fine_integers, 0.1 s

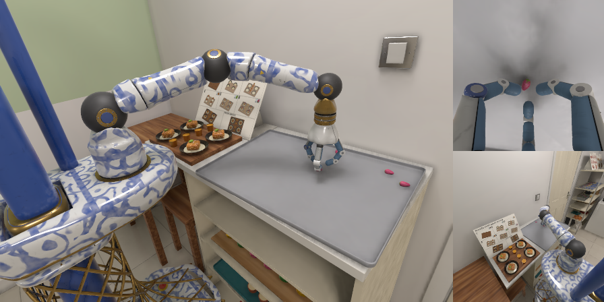R 546 -362 28, 0 0 -100, -22 -98 0, 28, tips 0 -22 132, 19 11 133, -19 11 133. Base. Camera -90 -699 460, 55 70 -46, 75 -65 -11
54577,-36209,2770,-31200,3432,62,2803,0,-2178,13246,1901,1077,13304,-1943,1120,13277,0,0,0

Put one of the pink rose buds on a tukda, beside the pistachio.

54626,-36230,2651,-31225,3500,-64,2802,0,-2194,13322,1924,1085,13318,-1954,1120,13270,1,13,-1
